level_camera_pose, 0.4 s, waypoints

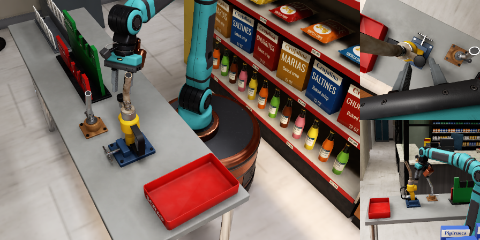R -197 736 949, -12 94 -32, -94 0 35, 38. Camera 1789, -1 68 74, 100 1 0
R451684487488594468406500535038

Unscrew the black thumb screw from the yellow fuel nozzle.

R450689486488594467406500535038
